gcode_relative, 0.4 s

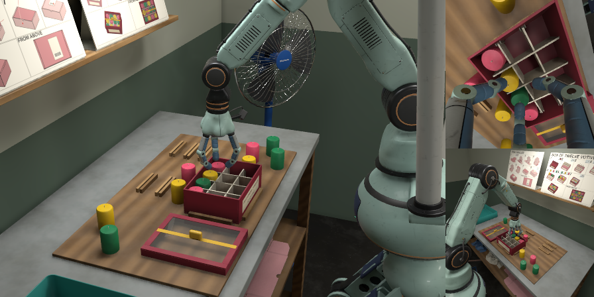R 438 103 117, 0 0 -100, -49 87 1, 44, tips 0 -30 147, 26 15 146, -26 15 146. Base. Camera -13 1304 776, 31 -85 -44, -94 -34 0

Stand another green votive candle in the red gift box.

G91 G1 X-46.1 Y-84.2 Z0.5 A0.0 B0.0 C0.0 S43.7
